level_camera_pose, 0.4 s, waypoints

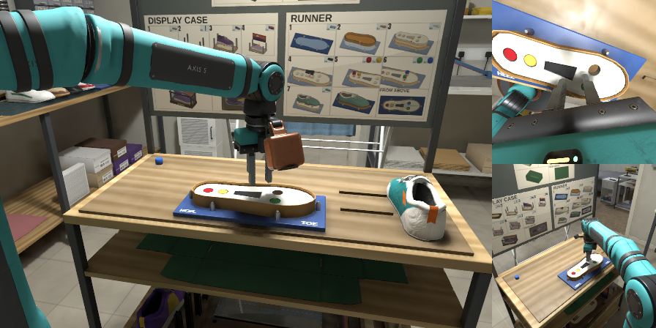R 31 331 746, 0 100 -1, 95 0 32, 31. Camera 423, 0 37 93, 100 1 0
R508583436500600499595500532031

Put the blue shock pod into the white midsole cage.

R479580464500600500587500549031
